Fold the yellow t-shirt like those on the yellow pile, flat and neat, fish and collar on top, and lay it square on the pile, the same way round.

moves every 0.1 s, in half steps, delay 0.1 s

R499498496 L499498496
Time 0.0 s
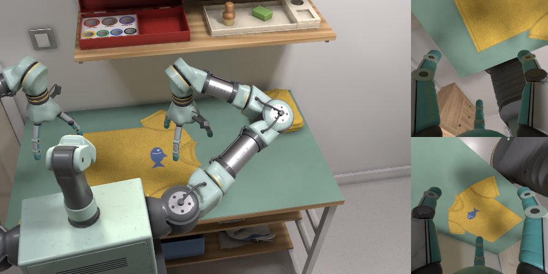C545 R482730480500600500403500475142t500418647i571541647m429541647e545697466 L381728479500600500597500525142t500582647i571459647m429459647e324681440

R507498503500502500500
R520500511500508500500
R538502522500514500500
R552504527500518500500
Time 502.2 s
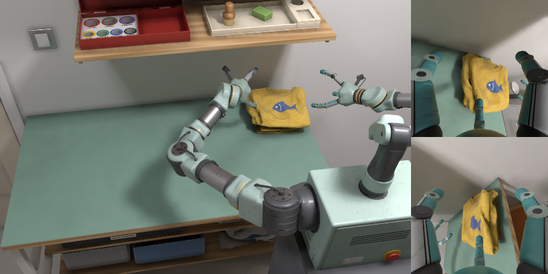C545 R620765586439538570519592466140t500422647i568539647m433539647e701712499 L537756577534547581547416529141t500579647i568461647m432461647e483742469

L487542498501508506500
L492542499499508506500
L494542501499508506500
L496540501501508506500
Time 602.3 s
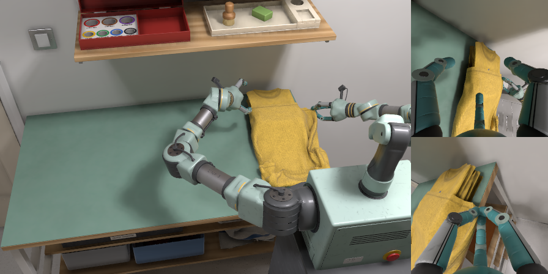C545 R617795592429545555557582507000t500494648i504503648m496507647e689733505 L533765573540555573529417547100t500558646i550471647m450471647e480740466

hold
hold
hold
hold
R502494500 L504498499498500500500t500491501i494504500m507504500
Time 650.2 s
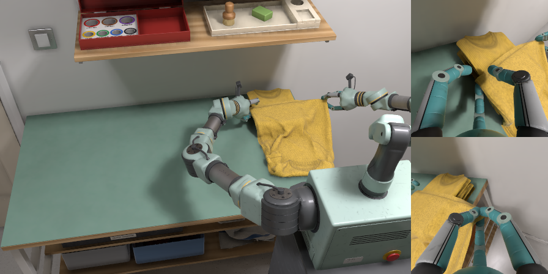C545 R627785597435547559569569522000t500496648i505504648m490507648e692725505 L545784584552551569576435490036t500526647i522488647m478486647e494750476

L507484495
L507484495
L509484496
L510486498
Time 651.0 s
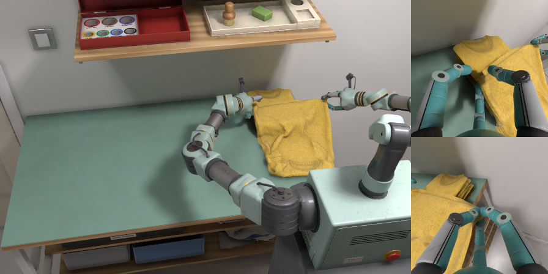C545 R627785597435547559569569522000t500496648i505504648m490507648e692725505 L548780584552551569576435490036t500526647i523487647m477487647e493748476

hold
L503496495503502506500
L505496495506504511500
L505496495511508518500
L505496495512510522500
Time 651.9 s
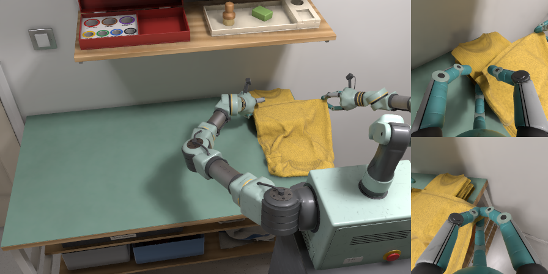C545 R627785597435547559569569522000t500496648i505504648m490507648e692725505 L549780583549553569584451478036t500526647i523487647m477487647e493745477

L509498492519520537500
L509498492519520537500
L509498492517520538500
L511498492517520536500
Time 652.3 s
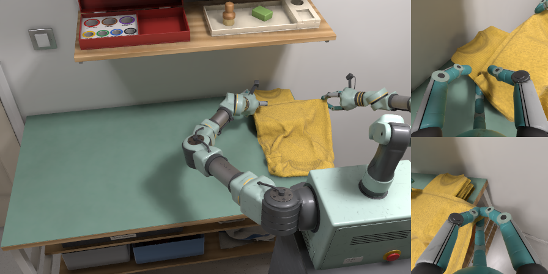C545 R627785597435547559569569522000t500496648i505504648m490507648e692724505 L551780583545555570589473464036t500526647i523487647m477487647e493742478

L509500492517520536500
L507502493514520534500
L507500493514518530500
L507500493511516527500
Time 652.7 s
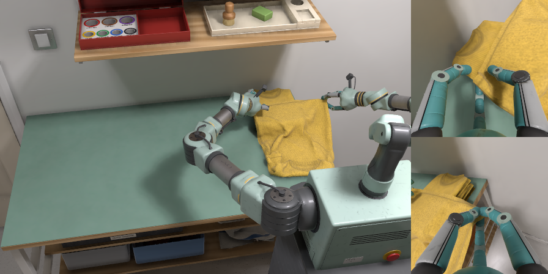C545 R627785597435547559569569522000t500496648i505504648m490507648e692725505 L552781582541558570587497451036t500526647i523487647m477487647e494740479

L505500493510512523500
L503500495507510519500
L501498496504506511500
hold
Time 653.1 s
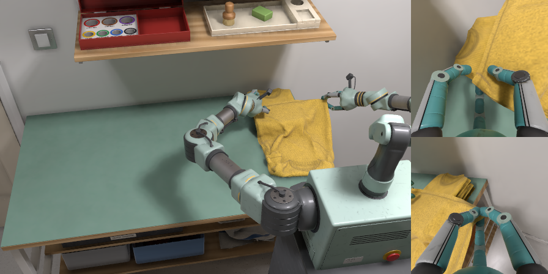C545 R627785597435547559569569522000t500496648i505504648m490507648e692725505 L553781582539559571582512445036t500526647i523487647m477487647e494738480

hold
hold
L501498496t500494500i495502500m505502500
L501500494502500500500
Lt500494500i495503500m505503500
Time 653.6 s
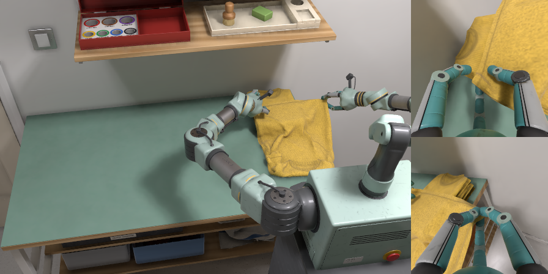C545 R627785597435547559569569522000t500496648i505504648m490507648e692725505 L553781582538560570581514443034t500525647i522488647m478488647e494737480

L499502494t500494500i495503500m505503500
Lt500494500i495503500m505503500
L499502494t500494500i495503500m505503500
Lt500494500i495503500m505503500
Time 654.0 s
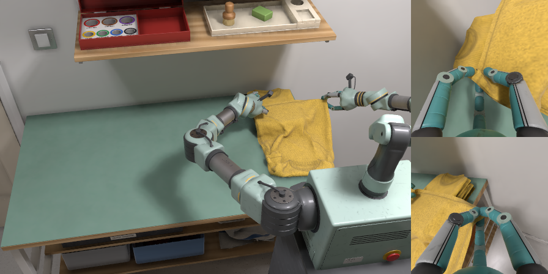C545 R627785597435547559569569522000t500496648i505504648m490507648e692725505 L553782581538559571581515443019t500516647i515491647m485491647e494738480

L499502494t500494500i495503500m505503500
Lt500494500i495503500m505503500
L499500494t500494499i494503499m505503499
L499500494t500494499i494503499m506504499
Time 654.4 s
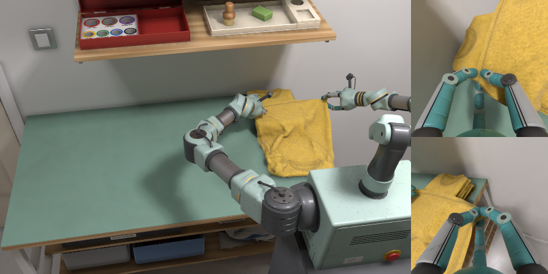C545 R627785597435547559569569522000t500496648i505504648m490507648e692725505 L553783581538559571581515443006t500509647i510494647m490494647e494738479

Lt500493499i494504499m506504499
L499500496t500498499i494504499m502502499
Li493505498
Lt500490495i490506494m511508494
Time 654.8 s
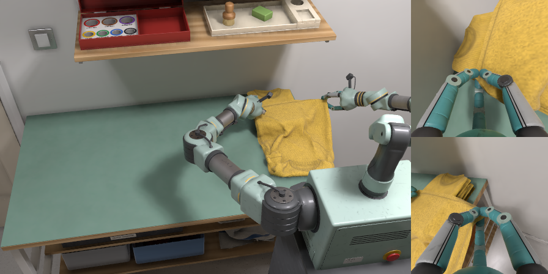C545 R627785597435547559569569522000t500496648i505504648m490507648e692725505 L553783580538559571581515443003t500508649i507495649m490493649e493738479

Lt500480489i480512484m524514484
Lt500472482i470517473m533519473
Lt500470480i468519470m535521469
Li468518471m535521470
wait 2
L498496498
R499494496 L496494499
R499494496502500498500 L494492499
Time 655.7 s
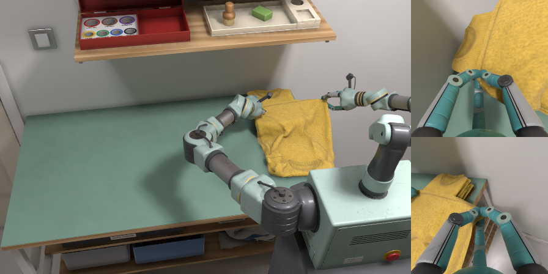C545 R627785597435547559569569522000t500496648i505504648m490507648e692725505 L553783581538559571581515444000t500507648i506498647m491493648e493739479

R498492498 L491492497500500498500
R498494498504498497500 L490492500
R496494499504498497500 L490490500500498498500
R495494497503498495500 L490490502502498498500
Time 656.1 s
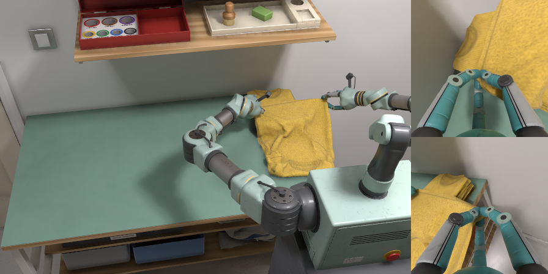C545 R627784597435547560570568522000t500496648i505504648m490507648e692724505 L551783581539559571581514444000t500507648i506498647m491493648e493738479

R495492497 L488490502
R493492497503498495500 L486492502502498498500
R492494499503498495500 L483494505502498498500
R492494499505498495500 L483494505502496498500
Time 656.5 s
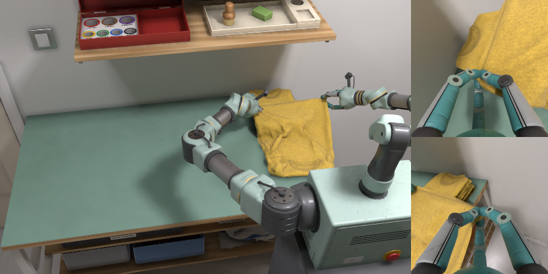C545 R626783597436548560571566524000t500496648i505504648m490507648e692723505 L549781582539558571582513444000t500507648i506498647m491493648e492738478

R490494502505500495500 L481496506502496498500
R488496502505500495500 L479496508502496498500
R484496503505498493500 L475498509502496498500
R481496506507498493500 L472498511504496497500
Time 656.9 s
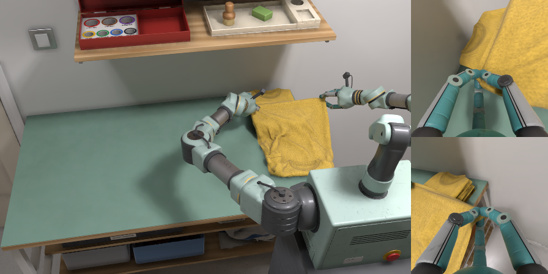C545 R625783598437548561573563527000t500496648i505504648m490507648e691723505 L546781583538557573583512446000t500507648i506498647m491493648e492738478

R477496510507498493500 L472500513504496497500
R476498512507500493500 L470500515504496497500
R474498515509500492500 L470500515504494497500
R472500515508500490500 L471500517504494497500
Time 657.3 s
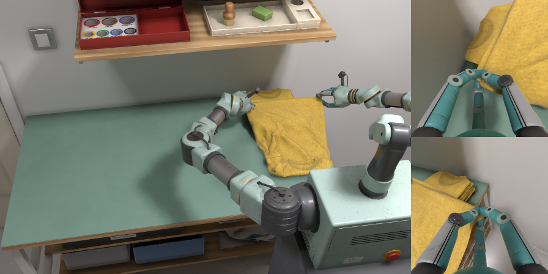C545 R621783600438548562575559530000t500496648i505504648m490507648e687723507 L541781586537556574585512448000t500507648i506498647m492493648e492739478

R475498517508500490500 L471500517504494497500
R477498516508500490500 L475500519504494497500
R481498518509500492500 L477500518504494497500
R483500517507498493500 L483500517504494497500
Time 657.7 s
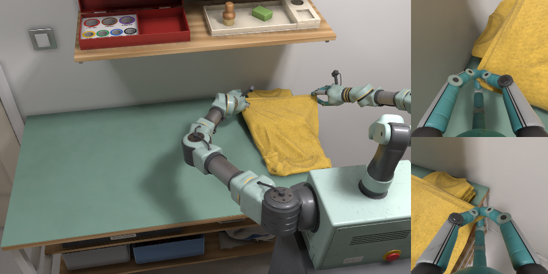C545 R616783603440549564578553533000t500496648i505504648m490507648e681723509 L536782590536554577587511452000t500507648i506498647m492493648e493740478

R487498517507498493500 L485500519
R489498516506498491500 L487500519502496498500
R491498516506500491500 L489500518502494498500
R489500516507500493500 L491500516
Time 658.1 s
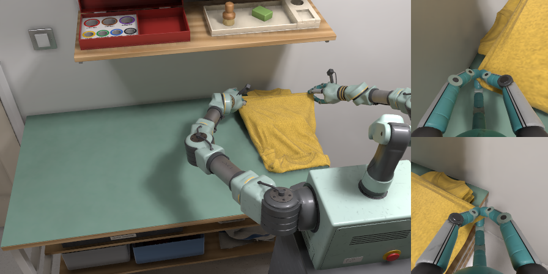C545 R614784607442549565580548536000t500496648i505504648m490507648e676724510 L533782594534552578588511454000t500507648i506498647m492493648e495742480

R491498516507500493500 L491498516502494498500
R491498516507500493500 L491498516504496497500
R493498516507500493500 L493500518504496497500
R492500514507498493500 L493500516
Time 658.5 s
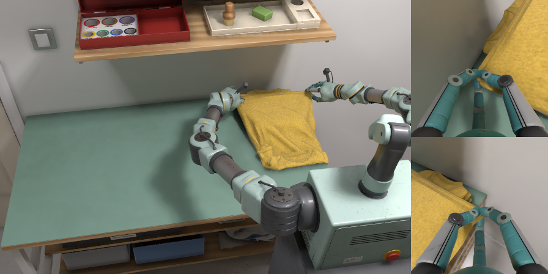C545 R612784610444549567582543537000t500496648i505504648m490507648e671726511 L531783598533551580590509457000t500507648i506498647m492493648e499743482

R492500514507498495500 L495500515502496500500
R494500513507498495500 L494500513502496500500
R494498513505500495500 L496500511502496498500
R496498513505500495500 L496500511
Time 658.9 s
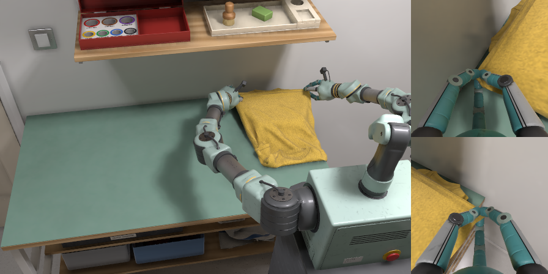C545 R611785614445548568583538540000t500496648i505505648m490507648e667728512 L530784601532549581591509459000t500507648i506498647m492493648e503744484

R496498511505500495500 L496500509
R497500509505500495500 L497498509502498500500
R499498508503500495500 L499498506502496500500
R499498506503500495500 L501498504
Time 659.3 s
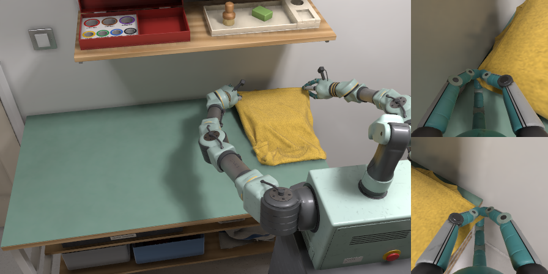C545 R610785616446548569584534541000t500496648i505505648m490507648e663730512 L529785604532549581591508460000t500507648i506498647m492493648e507745486

R499496504 L500498502
L500496500
hold
L503494493500500500500
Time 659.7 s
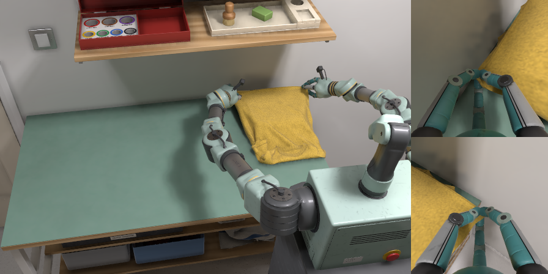C545 R609785618447548570585532542000t500496648i505505648m490507648e659732513 L528785606531548582592508461000t500507648i506498647m492493648e510746487

hold
hold
L501496494
hold
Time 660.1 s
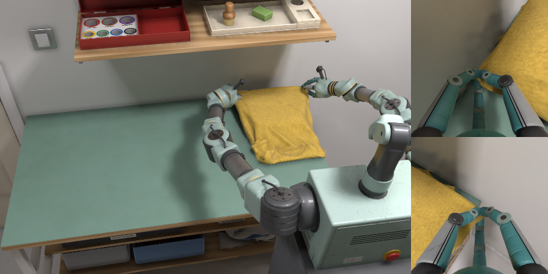C545 R609785618447548570585532542000t500496648i505505648m490507648e659732513 L529785606531548582592508461000t500507648i506498647m492493648e510746487

R503498493
R505498493
hold
hold
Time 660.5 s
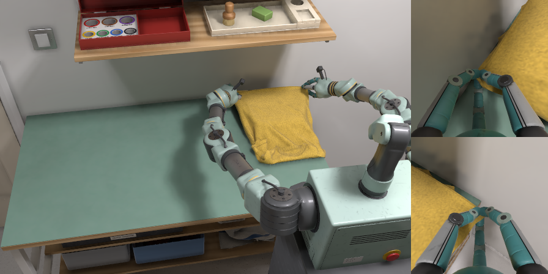C545 R610785618447548570585532542000t500496648i505505648m490507648e660732513 L528785606531548582592508461000t500507648i506498647m492492648e511746487

hold
R501490492502498500500 L503490493
R499486492502498498500 L505484493
R497480492504498497500 L505478493
R494478491503498495500 L507476493
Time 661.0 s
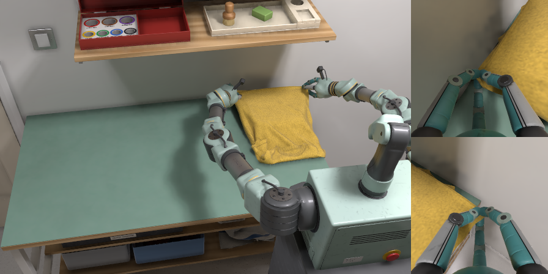C545 R610785618447548570585532542000t500496648i505505648m490507648e661731513 L529784606531548582592508461000t500507648i506498647m492492648e511745487

R492474491503496495500 L509476492
R492472491505496495500 L513474492
R490474492505496495500 L513474492
R488474492505496493500 L515472493
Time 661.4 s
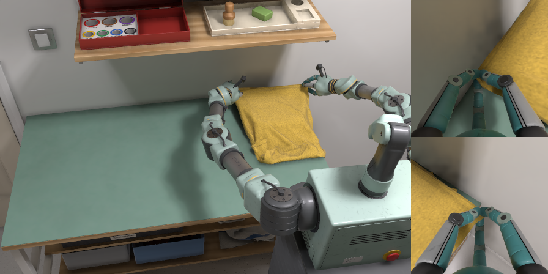C545 R609781618447548570585529545000t500496648i505505648m490507648e661728513 L530781606531548582592508461000t500506648i506498647m492492648e509743487

R486474492505494493500 L517474495502500502500
R482476491505494493500 L519476494
R480478489507494493500 L521480494
R478482490506494491500 L526480495500502502500
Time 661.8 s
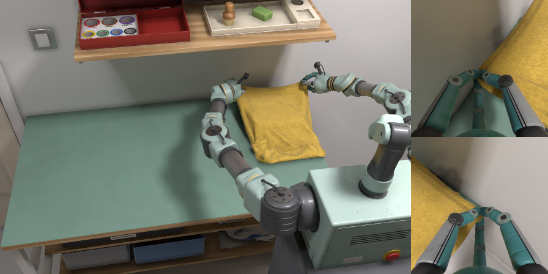C545 R606777617447548570584524548000t500496648i505505648m489507648e661725513 L532777606530548582592509461000t500506648i506498647m492492648e508741487

R474484488506492491500 L530482497
R470484489508492490500 L534484498500504502500
R468484490508492490500 L536486498502504502500
R466486490508492490500 L536486498
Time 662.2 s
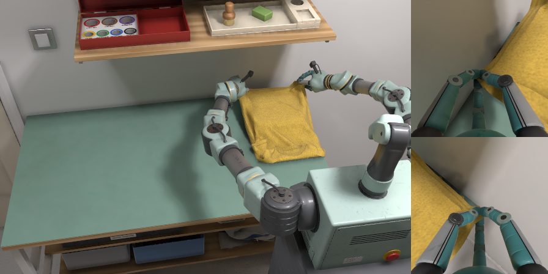C545 R602775616446548569584518552000t500496648i505505648m489507648e659722513 L536775606531548582591509460000t500506648i506498647m492492648e509739488

R466490490506492491500 L538488497502504502500
R465492488507492493500 L538490497
R468496490507492493500 L536496498501504504500
R468500490507492493500 L534500498
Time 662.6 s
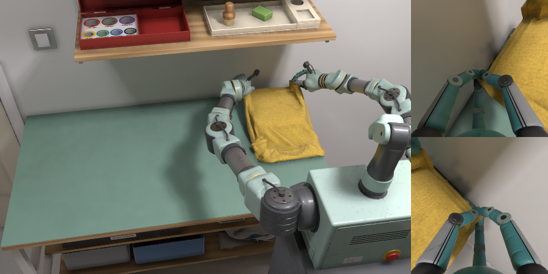C545 R596774615446548569582510557000t500496648i505505648m489506648e655721513 L543774607533547582590511458000t500506648i506498647m492492648e511738489

R468504490507492493500 L532504498503504504500
R468508490507492493500 L532508498
R472510491507494495500 L530510499502502502500
R472510491507494495500 L530510499
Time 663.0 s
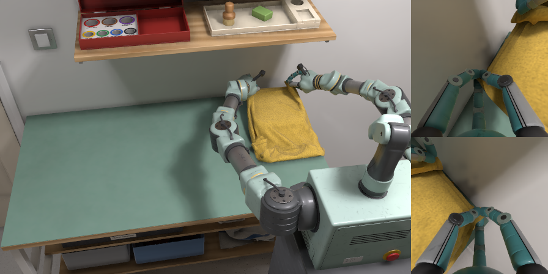C545 R590775614444548568579505561000t500496648i505505648m489506648e652722513 L548775608533547581589512456000t500506648i506498647m492492648e515739491

R476510490507494495500 L528510497500502502500
R478510492505496493500 L524510496
R480510491505496495500 L521510494
R482510491503498495500 L519510494
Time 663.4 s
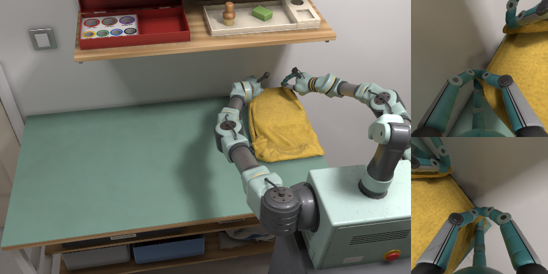C545 R585777614444547568577500564000t500496648i505505648m489506648e648725513 L553777609534547581588513455000t500506648i506498647m492492648e519740492

R486510492503498495500 L517510495
R488510492503498495500 L515510495
R488510492504498497500 L513508494
R490508492 L509506494
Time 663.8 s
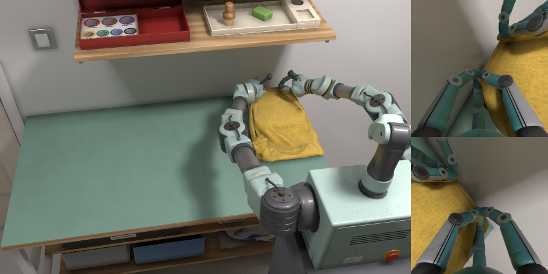C545 R582779613444547568576496565000t500496648i505505648m489506648e645727513 L556780610534548581588513455000t500506648i506498647m492492648e522741492

R495502495502498500500 L507502493
hold
hold
hold
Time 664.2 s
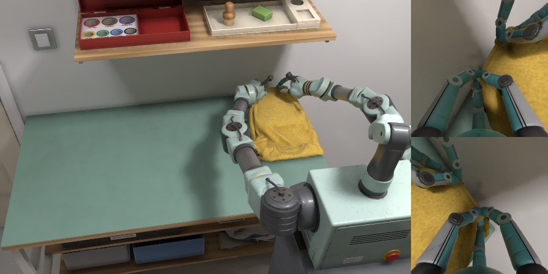C545 R581781613444547568575495566000t500496648i505505648m489506648e644730512 L557781610534547581588513455000t500506648i506498647m492492648e524742493

hold
hold
hold
hold
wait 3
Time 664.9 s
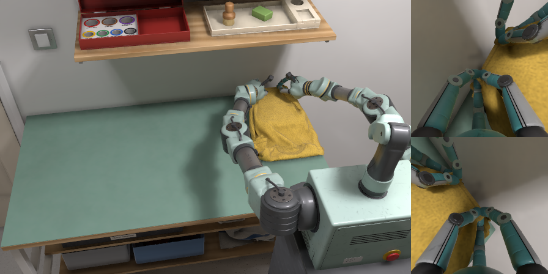C545 R581781613444547568575495566000t500496648i505505648m489506648e644730512 L557781610534548581588513455000t500506648i506498647m492492648e524742493

hold
hold
hold
hold
Lt500472481
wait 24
R501498494t500527481i470481472m534481472 L503498491t500473482i470517473m532522472
R501500494t500515488i481487483m523487482 L503500491t500484489i480510484m521516483
R501502492t500496496i500498495m506497494 Lt500502496i499500495m503505494
Rt500484500i511504499m495503498 Lt500513499i510493499m492499498
Rt500485500i512506500m494505499 Lt500513500i511492500m490498499
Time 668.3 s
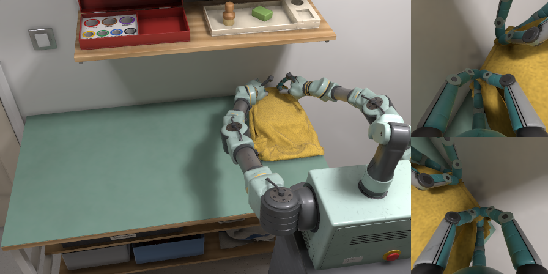C545 R581782613444547568575495566002t500493645i507504645m490505646e644730512 L557782610534547581588513455002t500508645i507498645m492493646e524743493

Rt500488501i512507502m491505501 Lt500511501i511491502m489497501
Rt500497500i505503501m491504502 Lt500503500i505497501m491497501
R503498495i501501501m491504503 Li501499501m492497502
R503496495t500502500i499500500m490503503 L501496492t500499500i499501500
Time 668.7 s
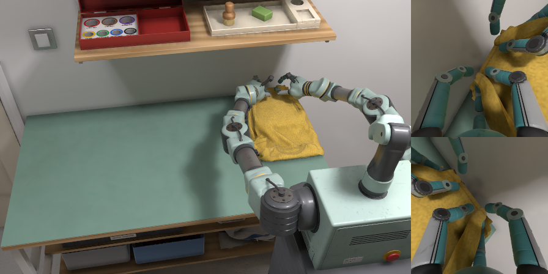C545 R581781613443547568575495566022t500479646i518510646m487509645e644730512 L557781610534547581588514455023t500520646i517490646m485491645e524743493

R503492495 L499492492
R503486495m490503503 L499488492
R505484495 L499482492m494499502
R505480493 L499478492
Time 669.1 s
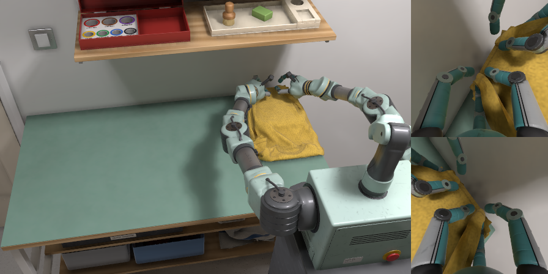C545 R581780613444547568575495566024t500481646i517510647m482510647e644729512 L557781610534548581588513455024t500519646i516490646m482490646e524742493

R505476493 L499474492m497499501
R505472493m498501501 L498472490m502500500
R505470493m503499500 L498470488m504501499
R504468491m505498499 L498468488m505501499
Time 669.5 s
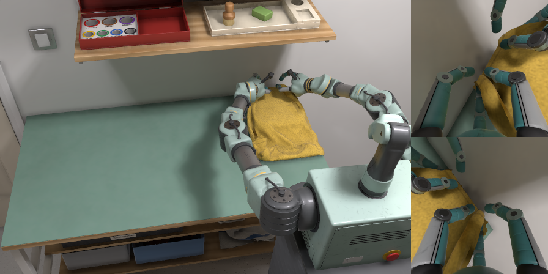C545 R582777613444547568575495566027t500481646i517510647m477512648e645726513 L556777609534548581588513455025t500520646i516490646m479489647e522740493

R506468491m505498498 L498468486500500498500
R508468486496502503500m504498499 L497468482499498496500
R511468484495504505500 L496470478497496492500
R509476484 L498476480
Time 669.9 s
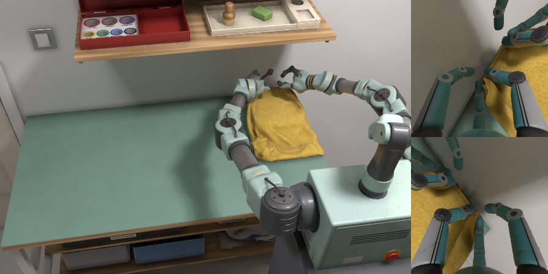C545 R583772612444547568575496566023t500481646i517510647m483510647e648721513 L555772608534547581589512456023t500520646i516490646m483490647e518737492

hold
hold
hold
hold
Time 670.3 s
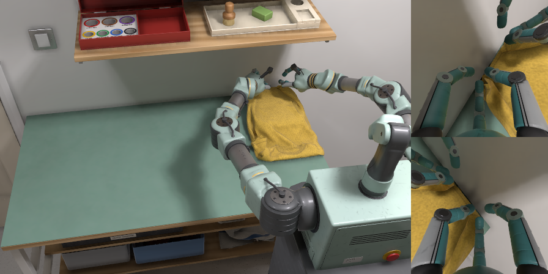C545 R583770611444547568576498565022t500481646i517510647m484509647e650716513 L555770607534548581590510457023t500520646i516490646m483490647e515735491

hold
hold
L503494491
R499494496 L504494491
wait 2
